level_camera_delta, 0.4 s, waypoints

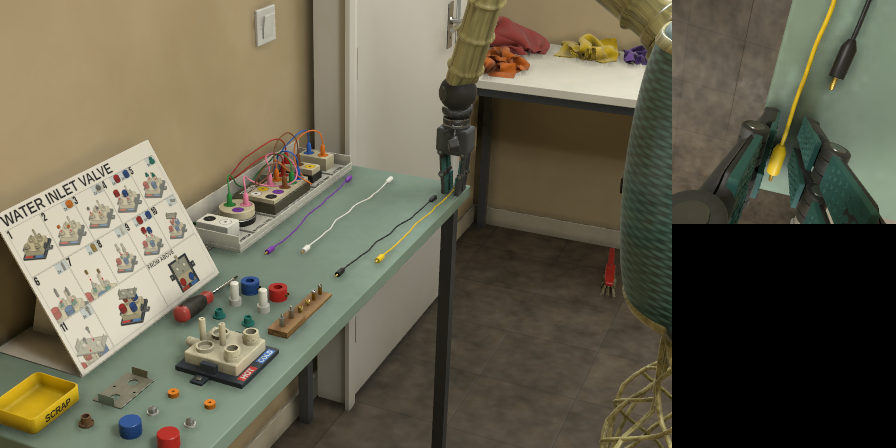R 281 887 2205, 0 100 0, -89 0 46, 20. Base. Camera 906, 0 41 91, 100 0 0

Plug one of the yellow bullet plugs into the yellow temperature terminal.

R500500500500500500480 B500500500
